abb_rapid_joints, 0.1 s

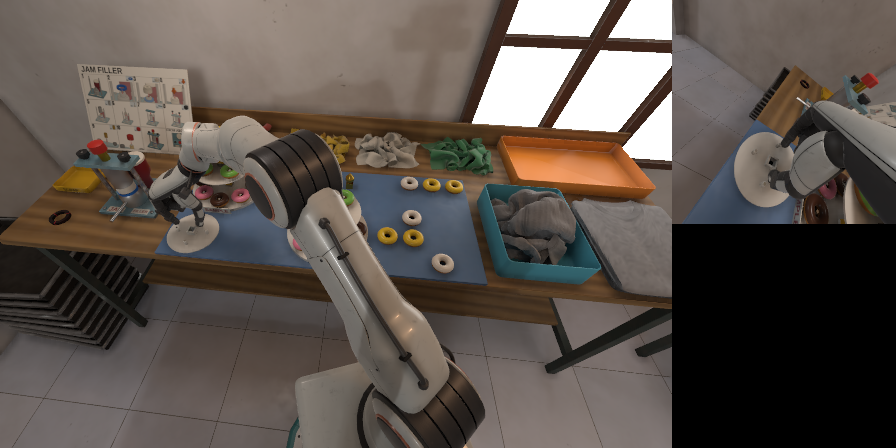R joints -27 44 72 25 49 -80, 672 429 67, -1 -1 -100, 34 94 -1, 30, tips 22 31 176, 21 103 178, 9 61 105, -14 57 94, -30 55 84. Torso joints 463. Base. Camera 18 140 725, 63 -15 -76, -23 -97 0
MoveAbsJ [-26.7,44.3,72.3,25.1,49.3,-80.3], vmax, fine, tool0;
g_MoveTo 29.9;
Set_thumb [21.5,30.9,176.3];
Set_index [21.4,103.0,178.2];
Set_middle [8.8,61.2,105.3];
Set_ring [-13.9,57.3,93.7];
Set_little [-29.8,55.3,84.4];
Set_torso [463.0];
Set_base [0.0,0.0,0.0];

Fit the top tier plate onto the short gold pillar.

MoveAbsJ [-26.6,44.2,72.8,26.3,48.4,-81.1], vmax, fine, tool0;
Set_thumb [21.7,31.0,176.3];
Set_index [21.4,101.6,178.2];
Set_middle [8.7,61.4,105.7];
Set_ring [-13.9,57.5,93.3];
Set_little [-29.5,55.1,84.4];
Set_base [0.0,0.2,0.0];
